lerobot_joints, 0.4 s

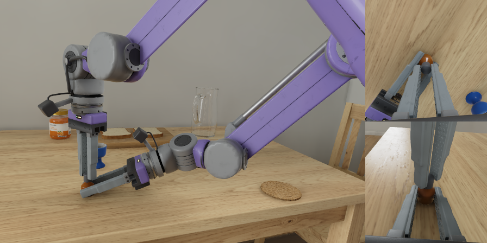R joints -43 66 134 59 41 106, 432 480 15, 13 92 -36, 99 -14 0, 27. L joints 33 35 122 4 83 -87, 433 480 54, 0 0 -100, 81 58 0, 18. Torso joints 283. Camera -142 486 303, 91 -35 -21, -35 -93 7
{"right_j1.pos": -42.8, "right_j2.pos": 66.3, "right_j3.pos": 133.9, "right_j4.pos": 58.8, "right_j5.pos": 40.9, "right_j6.pos": 106.4, "right_grip.pos": 34, "left_j1.pos": 32.6, "left_j2.pos": 34.7, "left_j3.pos": 122.1, "left_j4.pos": 4.4, "left_j5.pos": 83.5, "left_j6.pos": -87.4, "left_grip.pos": 22, "t1.pos": 283.3}

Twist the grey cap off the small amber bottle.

{"right_j1.pos": -42.8, "right_j2.pos": 66.2, "right_j3.pos": 133.9, "right_j4.pos": 58.9, "right_j5.pos": 40.9, "right_j6.pos": 106.3, "right_grip.pos": 0, "left_j1.pos": 32.6, "left_j2.pos": 34.7, "left_j3.pos": 122.2, "left_j4.pos": 4.5, "left_j5.pos": 83.4, "left_j6.pos": -69.3, "left_grip.pos": 0, "t1.pos": 283.3}
